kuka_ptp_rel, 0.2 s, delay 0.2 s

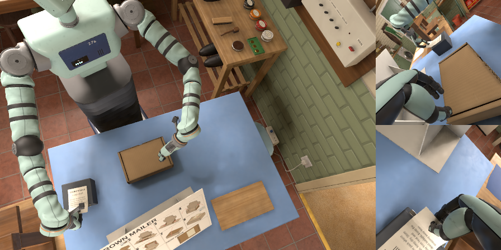R joints 63 35 -19 39 84 -120 59, 577 -346 955, -58 19 -79, 75 -25 -61, 0, tips 13 34 104, 17 44 104, 5 42 106. L joints 69 36 -53 66 120 -78 -26, 570 76 991, 0 -2 -100, -15 99 -2, 26, tips 13 -20 104, 18 -58 105, 3 -58 105. Torso joints 308. Base. Camera 786 -56 2031, -25 26 -93, 55 83 8

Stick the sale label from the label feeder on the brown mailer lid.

R: PTP_REL {A1 -0.05, A2 1.24, A3 1.50, A4 4.32, A5 7.11, A6 -9.23, A7 7.70}
L: GRIP(25.7)
